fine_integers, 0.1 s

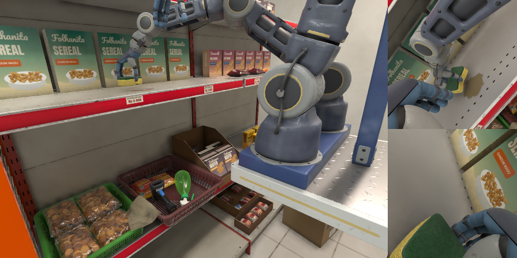R 795 231 1232, 0 0 -100, 75 66 0, 46, tips 13 7 105, 18 66 106, 3 65 105, -11 62 102. L 526 200 1399, 0 0 -100, -100 0 0, 81, tips 13 10 103, 18 -89 104, 3 -89 105, -11 -90 102. Camera 26 607 1281, 69 -65 -31, -70 -72 -4
79522,23050,123243,-12936,-28613,48,4560,1332,735,10467,1771,6578,10592,335,6532,10506,-1093,6192,10224,52570,20042,139866,22206,-22210,-18,8060,1259,1026,10332,1776,-8897,10428,338,-8946,10526,-1057,-9013,10209

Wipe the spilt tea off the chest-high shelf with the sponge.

79755,25780,123127,-12057,-28987,60,3007,1252,1463,10452,1768,6242,10550,343,6389,10455,-1073,5884,10166,52577,20038,139862,22206,-22214,-10,8060,1259,1026,10332,1776,-8897,10428,338,-8946,10526,-1057,-9013,10209
